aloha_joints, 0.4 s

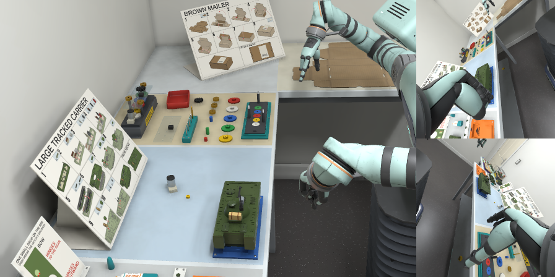R joints 18 79 34 121 147 -110 20, 391 -334 200, 1 1 -100, 55 84 1, 61, tips 13 -11 103, 13 89 104, 5 37 62. L joints 71 128 -52 121 164 -67 -32, 392 346 202, 0 0 -100, -52 85 0, 0, tips 17 -37 68, 15 -38 104, 5 -37 63. Torso joints 145. Base. Camera 422 1237 919, 17 -84 -52, -98 -15 -9
[1.237, 2.228, -0.912, 2.120, 2.869, -1.171, -0.552, 0.00, 0.017, -0.037, 0.068, 0.015, -0.038, 0.104, 0.005, -0.037, 0.063, 0.316, 1.379, 0.590, 2.119, 2.571, -1.928, 0.341, 0.75, 0.013, -0.011, 0.103, 0.013, 0.089, 0.104, 0.005, 0.037, 0.062, 0.145, 0.000, 0.000, 0.000]

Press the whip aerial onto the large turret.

[1.236, 2.228, -0.911, 2.120, 2.867, -1.171, -0.551, 0.00, 0.017, -0.038, 0.068, 0.014, -0.040, 0.105, 0.005, -0.037, 0.063, 0.255, 1.373, 0.661, 2.083, 2.621, -1.988, 0.311, 0.75, 0.013, -0.010, 0.103, 0.013, 0.089, 0.104, 0.005, 0.037, 0.063, 0.145, 0.000, 0.000, 0.000]
